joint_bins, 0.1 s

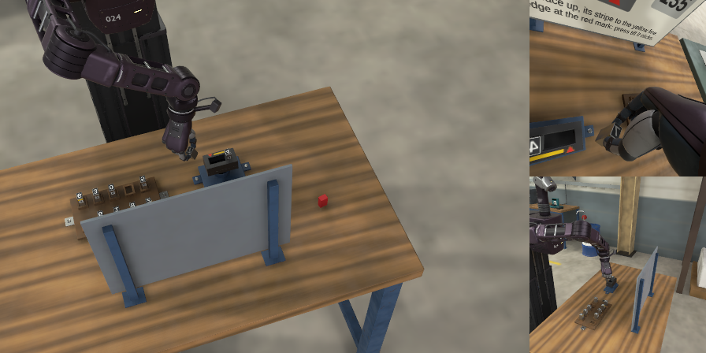R joints 104 4 -126 101 -94 67 -33, 441 37 128, -19 27 -94, 61 -72 -33, 7, tips 13 26 104, 14 53 104, 6 38 53, -8 36 47, -18 35 43. Torso joints 769. Base. Camera 1457 -175 1461, -54 21 -82, 39 92 -1

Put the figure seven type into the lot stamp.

126 124 130 126 117 127 110 0 128 128 128 128 128 128 128 128 128 128 128 128 128 128 128 129 128 128 128
